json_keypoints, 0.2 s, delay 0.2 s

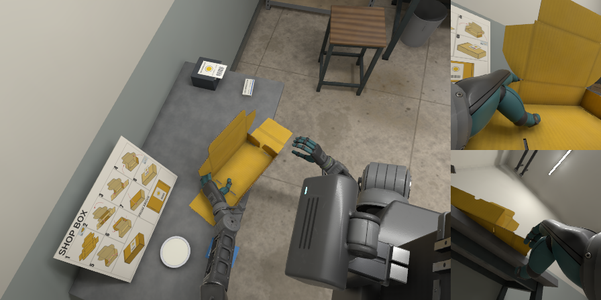R 287 -513 740, 99 -11 -7, 6 -1 100, 56, tips 15 11 124, 21 83 125, 4 82 125, -12 83 122. L 531 -260 822, 6 -82 -57, -90 20 -38, 65, tips 24 -13 124, 21 -97 124, 4 -89 125, -13 -88 122. Base. Camera 273 132 1973, 22 -40 -89, -94 -34 -8
{"right": {"points": [168.2, -499.9, 747.6, 284.8, -512.3, 701.6, 289.8, -513.2, 777.8], "thumb": [15.1, 11.0, 123.7], "index": [21.2, 82.5, 125.1], "middle": [3.5, 82.3, 125.0], "ring": [-12.5, 83.0, 122.0]}, "left": {"points": [523.9, -161.9, 890.5, 492.7, -251.7, 805.7, 569.9, -268.7, 838.4], "thumb": [23.9, -12.6, 124.1], "index": [20.6, -97.4, 124.2], "middle": [4.0, -88.7, 125.5], "ring": [-12.6, -87.7, 121.7]}, "base": [0.0, 0.0, 0.000]}

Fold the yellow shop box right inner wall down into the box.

{"right": {"points": [197.0, -517.4, 750.1, 313.3, -529.5, 703.4, 318.6, -530.5, 779.9], "thumb": [15.2, 10.9, 123.7], "index": [21.1, 82.4, 125.1], "middle": [3.6, 82.4, 125.0], "ring": [-12.5, 83.2, 122.0]}, "left": {"points": [516.2, -165.1, 880.0, 480.4, -252.5, 792.3, 565.1, -272.6, 828.3], "thumb": [15.0, -2.2, 124.1], "index": [20.8, -92.1, 125.4], "middle": [4.0, -91.7, 125.5], "ring": [-12.6, -91.9, 121.7]}}
